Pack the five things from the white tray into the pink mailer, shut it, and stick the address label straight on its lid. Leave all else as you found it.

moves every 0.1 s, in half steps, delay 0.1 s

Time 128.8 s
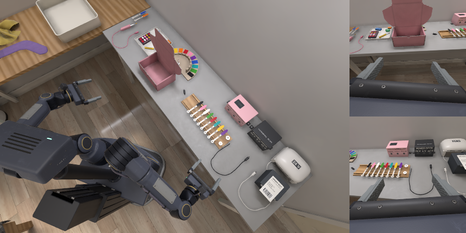C570 R542710261561545565572503430110e455648269 L387715370574540555555513417110e345653270

hold
R500496500 L500496500
R500488500e500488500 L500488500e500488500
R500478500e500476500 L500478500e500476500
R500468500e503464499 L500466500e499464502
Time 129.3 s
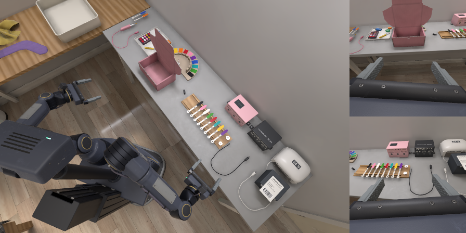C570 R542708261561545565572503430110e455647270 L387713370574540555555513417110e345653270

R500458500e500460500 L500458500e500460500
R500448500e496456502 L500448500e501458494
R500446500e495458501 L500448500e501460494
R500452500e497458501 L500452500e502460497
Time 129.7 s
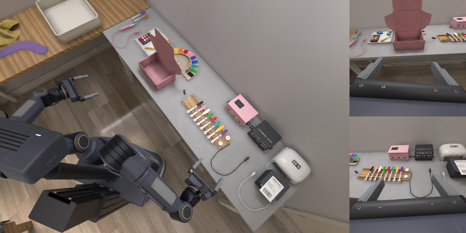C570 R542698261561545565572503430110e455637270 L387702370574540555555513417110e345642269

R500456500e500458500 L501456498e501458498
R501458498e500458500 L501458498e500458500
R501460498e501458498 L500460500e499458502
R500460500e500460500 L500460500e500460500
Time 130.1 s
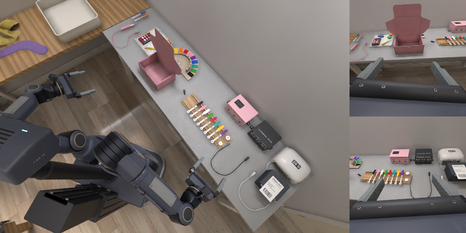C570 R542690261561545565572503430110e454630270 L387694370574540555555513417110e345636269

R500460500e500460500 L500460500e500460500
R500460500e500460500 L500460500e500458500
R500458500e500458500 L500458500e500458500
R500462500e503458499 L500460500e499458502
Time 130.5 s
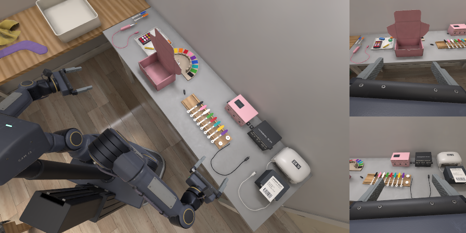C570 R542681261561545565572503430110e454621270 L387686370574540555555513417110e345627269

R500456500e500456500 L500456500e500458500
R500458500e500458500 L500458500e500458500
R500456500e500458500 L500458500e500458500
R498460499e501458498 L498458499e500458500
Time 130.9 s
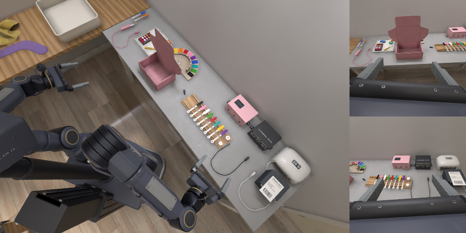C570 R542672261561545565572503430110e454613270 L387677370574540555555513417110e345618269

R501458498e500458500 L501458498e500458500
R500460500e501458498 L500458500e500458500
R500460500e503458499 L500460500e499458502
R500466500e504456498 L500466500e499456506
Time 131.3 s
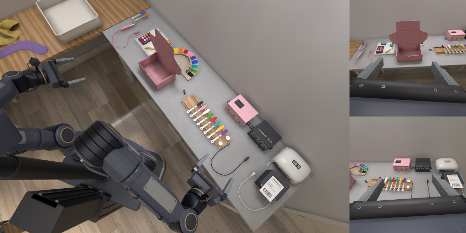C570 R542663261561545565572503430110e455601270 L387667370574540555555513417110e345607269

R500474500e506462497 L501476498e498462508
R500488500e504478498 L500488500e500478504
hold
hold
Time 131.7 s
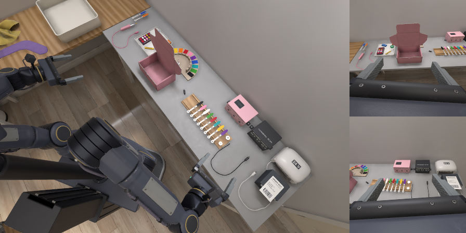C570 R542660261561545565572503430110e455596269 L387664370574540555555512417110e345602270

hold
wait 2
B501502499
B505506497
B510511493
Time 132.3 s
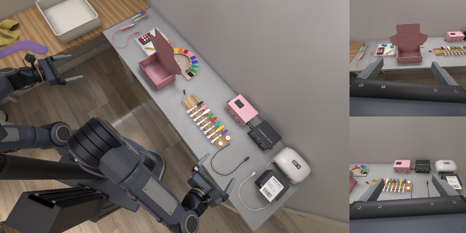C570 R542660261561545565572503430110e455597270 L387664370574540555554513417110e345602270

L498500503 B515518489
B520524486
B524529483
B528533480
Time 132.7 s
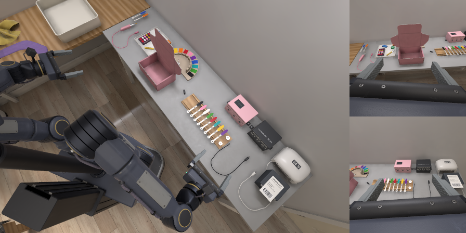C570 R538660264563545563570503428110e451596276 L386664378575540552552513416110e341602280

B532538476
B537542474
B540546471
B542549470
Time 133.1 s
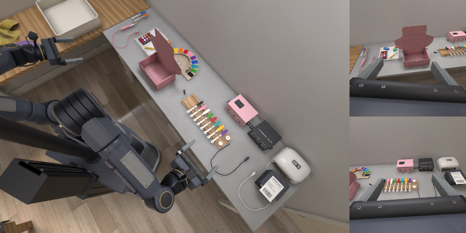C570 R525659275568545558564503423110e439596296 L383664400579540547546513412110e329602309

B545552468
B547554467
B548555466
B548556466
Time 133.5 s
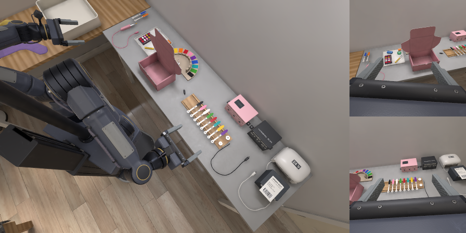C570 R514659288573545552557503418110e430597313 L382664425583540540538513408110e322602334

B547555466
B547555466
B548555466
B546552468
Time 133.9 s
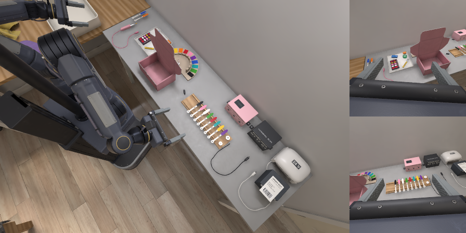C570 R500660305577545544549503413110e420597338 L383664454586540531528513405110e314602371

B544551469
B541548471
B538544473
B534540475
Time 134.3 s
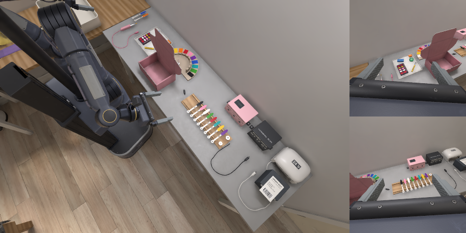C570 R489659324582545536540502408110e412597367 L388664484589540522519512403110e310602411

B531536477
B527532481
B522526485
R500500496 B517521487
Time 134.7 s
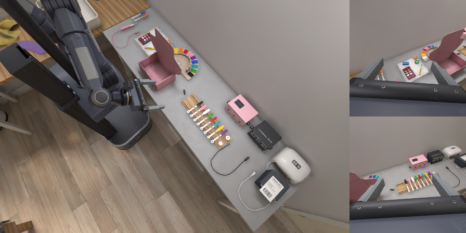C570 R484659335584545532534502406110e409597380 L392664500590540517513512402110e310602428

B512515491
B508509494
hold
hold
